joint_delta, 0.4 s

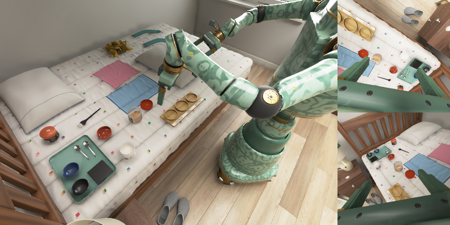R joints 72 28 -82 101 43 -47 -121, 566 28 448, 63 59 -50, 69 -73 0, 110. L joints 72 49 -52 75 107 -119 58, 570 404 466, 17 0 -99, -1 100 0, 110. Torso joints 390. Base. Camera 368 854 923, 25 -60 -76, -91 -41 2

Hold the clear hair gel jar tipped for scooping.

R500499500499500500500500 L500500500499499501499500 B539538465
